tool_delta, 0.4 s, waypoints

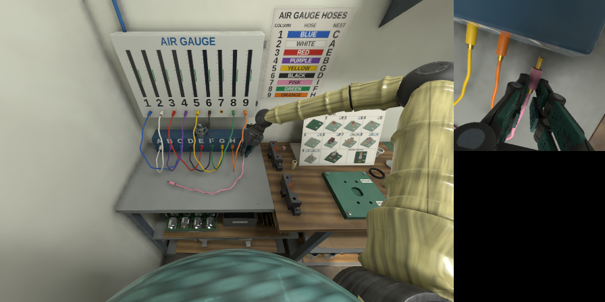R 97 639 648, -33 94 0, 94 33 1, 14. Base. Camera 1563, 0 70 72, 100 0 0

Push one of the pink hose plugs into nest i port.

R514500502500500500486 B500500500
